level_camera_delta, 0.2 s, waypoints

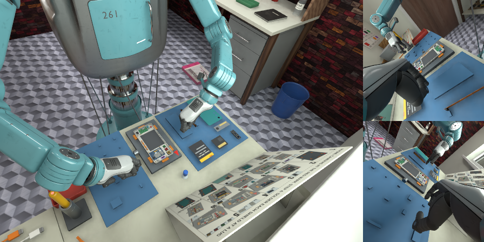R -125 584 245, 0 100 0, 86 0 51, 25, tips 16 19 106, 17 74 107, 7 44 74. L 73 590 449, 0 100 0, 76 0 66, 0, tips 20 -44 89, 17 -55 126, 6 -43 81. Base. Camera 641, 7 77 63, 100 -9 0

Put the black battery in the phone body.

R500500500500500500499t500501500i499500500m500500500 L499500500500500500596t495555535i504451499m498438545 B500500500
